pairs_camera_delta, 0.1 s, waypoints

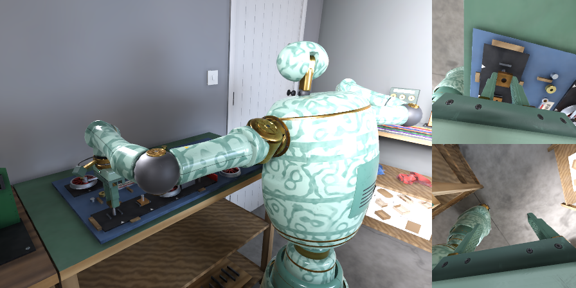R 618 -72 1346, -1 93 36, 88 -16 45, 98. L -317 173 818, 0 94 34, -70 -24 67, 29. Base. Camera 508, 1 -94 -33

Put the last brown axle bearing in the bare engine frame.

R: position x=+0 y=+0 z=+0 | L: position x=+0 y=+10 z=+1 rotation rx=+0.0 ry=+0.2 rz=+0.1 grip=-15 | base forward=+0 left=+0 turn_left=+0.0
